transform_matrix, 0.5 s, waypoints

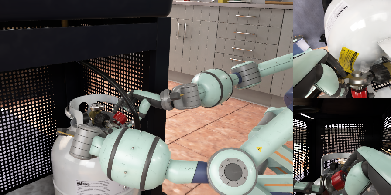R 579 323 573, 46 54 -70, 88 -16 46, 32, tips 15 14 124, 15 79 126, 7 43 74, -10 40 66. L 556 370 543, 29 -94 16, 6 18 98, 12, tips 15 -35 124, 21 -63 125, 4 -61 126, -13 -57 122. Camera 67 973 922, 52 -79 -32, -83 -55 3
right matrix: -0.134 0.875 0.464 0.579 0.825 -0.161 0.542 0.323 0.549 0.456 -0.700 0.573; gripper: 0.032; thumb: 0.015 0.014 0.124; index: 0.015 0.079 0.126; middle: 0.007 0.043 0.074; ring: -0.010 0.040 0.066
left matrix: 0.956 0.061 0.287 0.556 0.272 0.182 -0.945 0.370 -0.110 0.981 0.157 0.543; gripper: 0.012; thumb: 0.015 -0.035 0.124; index: 0.021 -0.063 0.125; middle: 0.004 -0.061 0.126; ring: -0.013 -0.057 0.122

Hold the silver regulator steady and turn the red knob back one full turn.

right matrix: -0.099 0.883 0.459 0.579 0.809 -0.198 0.554 0.323 0.580 0.426 -0.695 0.573; gripper: 0.022; thumb: 0.015 0.023 0.125; index: 0.015 0.071 0.125
left matrix: 0.956 0.060 0.286 0.556 0.271 0.181 -0.945 0.370 -0.108 0.982 0.157 0.543; gripper: 0.000; thumb: 0.015 -0.058 0.115; index: 0.021 -0.049 0.120; middle: 0.005 -0.048 0.120
